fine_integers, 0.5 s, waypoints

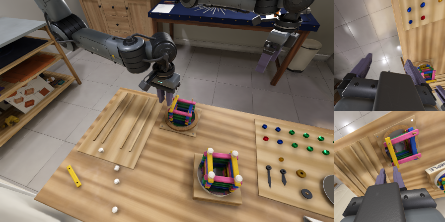R 396 -74 134, 0 1 -100, 96 28 0, 23. L 594 270 220, 0 0 -100, 0 -100 0, 94. Base. Camera 705 -351 556, -48 44 -76, 70 71 -3
39578,-7358,13372,-18851,-25067,-52,2314,59358,26957,21964,31408,1,-4,9400,0,0,0

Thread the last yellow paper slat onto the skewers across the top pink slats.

37263,-20447,13537,-25500,-18335,-59,2314,59364,26954,21968,31416,1,1,9400,-2,-10,1
